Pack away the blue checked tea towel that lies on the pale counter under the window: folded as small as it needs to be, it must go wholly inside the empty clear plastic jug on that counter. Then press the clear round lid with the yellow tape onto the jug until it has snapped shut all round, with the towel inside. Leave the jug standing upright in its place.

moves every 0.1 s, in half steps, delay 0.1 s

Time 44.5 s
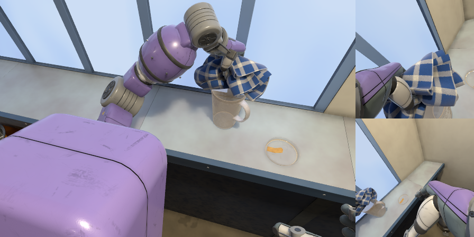C551 R543585272465566566594527523096t515488623i521606624m504606625r487607622e561592179 L533618382499600500428499431005t518465623i520439624m501449627r487451622e457617362

L501554502
L498548501497500502500
L498538501t500476490i500510496m504512494
L500528500t498484495i500506498m503509496
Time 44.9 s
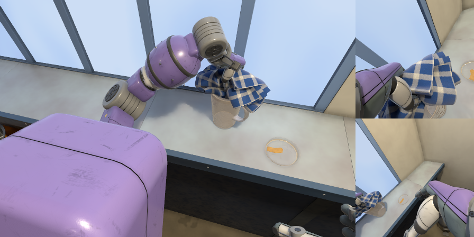C551 R543585272465566566594527523096t515488623i521606624m504606625r487607622e561592179 L533629382495600495428493431005t519464623i520439624m502450626r487452622e455621362

L500518500t498483494m502510495
Lt497480492i500508497m498512494
Lt498477490i500510496
Lt498474489i500511496m500514493
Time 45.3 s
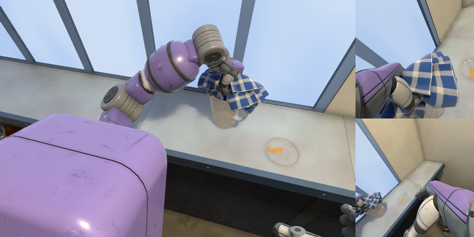C551 R543585272465566566594527523096t515488623i521606624m504606625r487607622e561592179 L533631382495600495428493431005t521464623i520439624m504449627r487452622e455622363

Lt498473488i500512496
hold
Lt495491496i501496501m498501498r501494500
Lt493522501i500491501m499494500
